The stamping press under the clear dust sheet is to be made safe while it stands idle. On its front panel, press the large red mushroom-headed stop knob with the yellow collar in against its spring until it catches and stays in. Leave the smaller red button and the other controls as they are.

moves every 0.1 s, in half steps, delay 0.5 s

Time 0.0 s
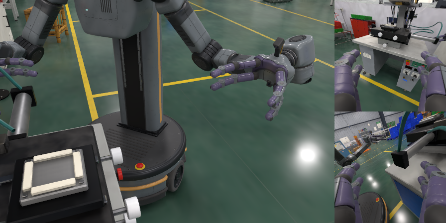C531 R381597445594520473468529410151t522413676i522587676m478587676r478413676e338610566 L544588417426521436434492575151t522588676i522412676m478412676r478588676e538608542

hold
Lt500491504i500505502m500505502r500495502
Lt500456512i500517507m500517507r500483507
Lt500418508i500554512m500554512r500446512
Lt500392488i500566509m500566509r500434509
Lt500407472i500564503m500564503r500436503
R500500500 Lt500444474i500537499m500537499r500463499
Lt500473483i500512499m500507500r500493500
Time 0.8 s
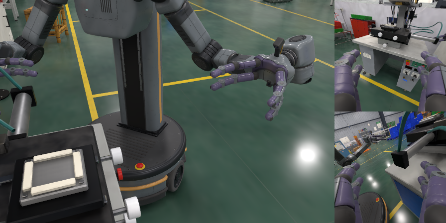C531 R381597445594520473468529410151t522413676i522587676m478587676r478413676e338610566 L544588416426521436434492575151t522586677i522413676m478413676r478587676e538608542

Lt498478484i500522496m500501499r500499499
Lt494492493i500535485m500510489r500490489
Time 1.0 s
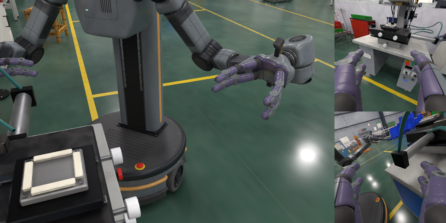C531 R381597445594520473468529410151t522413676i522587676m478587676r478413676e338610566 L544588416426521436434492575100t522548687i522429683m478429683r478571683e538608542

Lt486510500i500528466m500508469r500492469
Lt481524501i500523449m500500450r500500450
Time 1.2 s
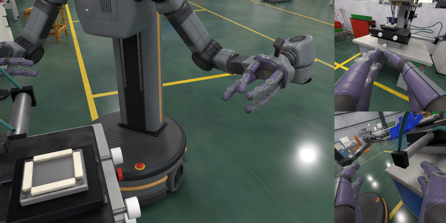C531 R381597445594520473468529410151t522413676i522587676m478587676r478413676e338610566 L544588416426521436434492575000t522481676i522469688m478473688r478527688e538608542

Lt483525501i500516449m500495455r500505455
Lt492517501m500498470r500502470
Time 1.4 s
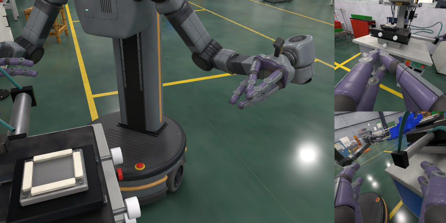C531 R381597445594520473468529410151t522413676i522587676m478587676r478413676e338610566 L544589417426521436434492575000t522475674i522463689m478485687r478515687e538608542

Lt496508500i500495491m500498491r500502491
Lt499502500i500498496m500497496r500503496
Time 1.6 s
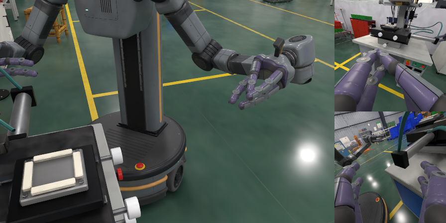C531 R381597445594520473468529410151t522413676i522587676m478587676r478413676e338610566 L544589417426521436434492575000t521475674i522465688m478488685r478512685e538608542

Li500500497m500498496r500502497
L489512499503502499500t500502502m500498497r500503497
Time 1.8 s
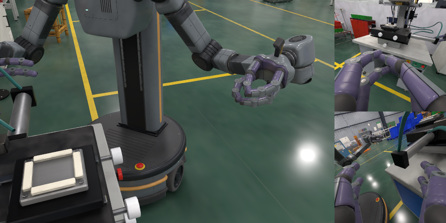C531 R381597445594520473468529410151t522413676i522587676m478587676r478413676e338610566 L544589417426521436434492575000t509484674i522478668m478492662r478508662e538608542

L473534496506506496500t500501501m500499499
L457556493511512494500t500498500i500501499r500501500
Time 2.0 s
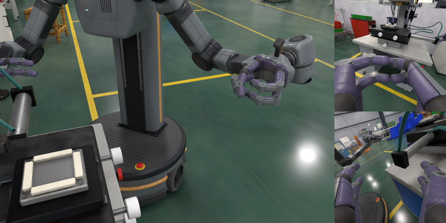C531 R381597445594520473468529410151t522413676i522587676m478587676r478413676e338610566 L544589417426521436434492575000t501500675i522487635m478490635r478510635e538608542

L447572491514514493500t500497499
L439580490515516491500t500497500
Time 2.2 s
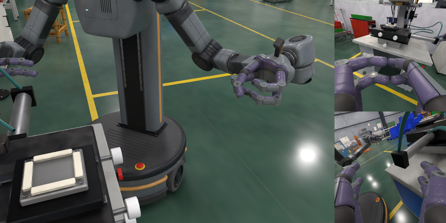C531 R381597445594520473468529410151t522413676i522587676m478587676r478413676e338610566 L544589417426521436434492575000t500502675i522485634m478489633r478511633e538608542

L433580491516516490500
L432578491516516490500i500501500
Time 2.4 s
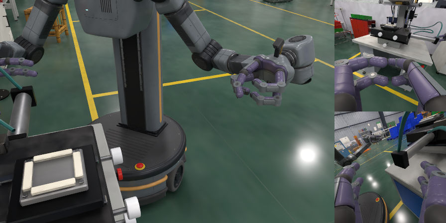C531 R381597445594520473468529410151t522413676i522587676m478587676r478413676e338610566 L544590416425521437434491575000t500502675i522485631m478488630r478512630e538608542

L432578491517516492500
L430576490517516492500
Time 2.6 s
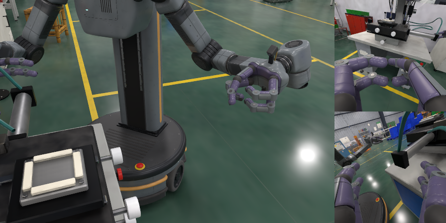C531 R381597445594520473468529410151t522413676i522587676m478587676r478413676e338610566 L539596416423525441437489577000t500502676i522485631m478487630r478514630e538608543

L427572491516516490500
L425570490516514490500
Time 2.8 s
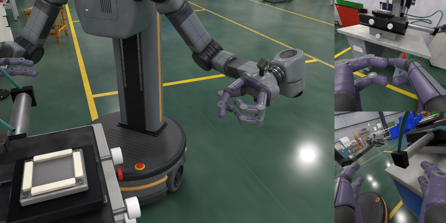C531 R381597445594520473468529410151t522413676i522587676m478587676r478413676e338610566 L532605415421531447442487580000t500500675i522486630m478487630r478514630e538608542

L421568490516514490500e501504465
L416562490518516490500e498506457
